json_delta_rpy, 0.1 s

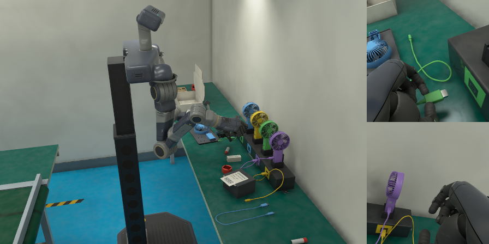R 398 -340 305, 44 16 -88, 86 -34 37, 16, tips 18 25 106, 17 68 107, 7 43 74, -10 40 66, -22 39 60. L 500 96 41, 40 5 -91, 2 -100 -4, 5, tips 19 -33 106, 18 -60 108, 6 -45 63, -10 -43 56, -22 -42 51. Base. Camera -92 -1681 1051, 16 89 -43, 98 -19 -4

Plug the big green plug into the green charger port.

{"right": {"grip": 0.17}, "left": {"position": {"x": 4.2, "y": -1.0, "z": -1.8}, "grip": 0.00, "index": {"index_x": 1.0, "index_y": 0.8, "index_z": -0.9}}}
